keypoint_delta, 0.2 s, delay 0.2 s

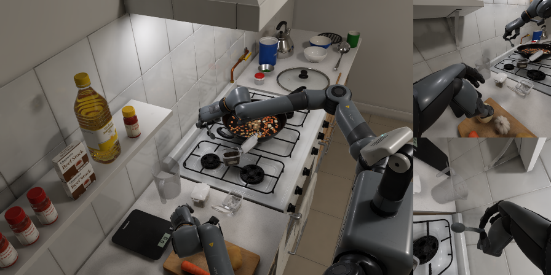R -60 919 1164, -25 87 44, -96 -15 -25, 0, tips 15 34 107, 25 55 109, 6 45 64, -14 43 58. L -93 949 696, 30 86 41, 60 17 -79, 60, tips 17 -9 124, 27 -85 125, 6 -85 125, -16 -86 121. Camera 1171, -4 65 76, 100 6 0

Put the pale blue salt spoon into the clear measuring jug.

R431518427484480527476474525t503508496i499492495m500500500r500500500 L500500500502501496497499503t500500500i500500499m500499500r500500500
